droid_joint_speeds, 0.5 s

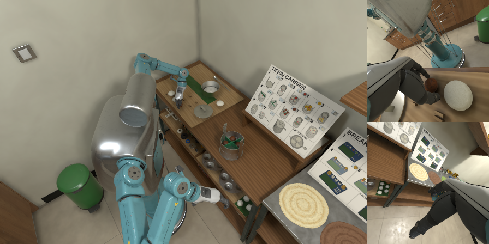R joints 63 74 -15 140 80 -102 53, 401 -313 1052, 0 0 -100, 100 0 0, 96, tips 15 -12 123, 21 106 124, 4 106 125. L joints 97 107 -116 97 121 -76 -123, 222 509 778, -1 3 -100, 17 98 3, 31, tips 15 -15 124, 15 -79 126, 7 -43 74. Torso joints 228. Base. Camera 389 -669 1947, -9 65 -75, 100 4 -9

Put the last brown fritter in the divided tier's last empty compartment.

[0.00, 0.00, 0.00, 0.00, 0.00, 0.00, 0.00, 0.00, 0.000, 0.000, 0.000, 0.000, 0.000, 0.000, 0.000, 0.000, 0.000, 0.00, 0.00, 0.00, 0.00, 0.00, 0.00, 0.00, 0.97, -0.001, -0.027, -0.001, 0.001, 0.030, 0.000, 0.000, 0.000, 0.000, 0.000, 0.000, 0.000, 0.000]
